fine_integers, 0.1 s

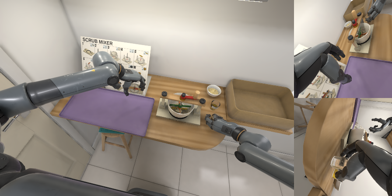R 559 -267 36, 85 -2 -52, 3 100 1, 52, tips 16 12 124, 27 80 125, 6 81 125, -13 42 58. L 561 166 170, -2 0 -100, -68 73 1, 62, tips 16 -7 123, 27 -86 125, 6 -86 125, -13 -40 66. Base. Head 11 53. Camera 123 15 710, 59 12 -80, 20 -98 0
55913,-26728,3586,355,21176,-43,5204,1639,1188,12364,2658,8016,12482,560,8068,12480,-1343,4181,5822,56108,16635,17035,11455,-29104,-114,6216,1639,-719,12339,2709,-8562,12493,560,-8607,12470,-1311,-4017,6633,0,0,0,2001,9198

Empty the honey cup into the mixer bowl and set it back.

55916,-26717,3599,356,21174,-41,5581,1639,1100,12362,2712,8329,12473,560,8283,12477,-1345,4104,6364,56104,16635,17038,11455,-29105,-113,6243,1650,-712,12339,2697,-8584,12492,560,-8598,12473,-1337,-4082,6556,0,1,-2,1972,9190
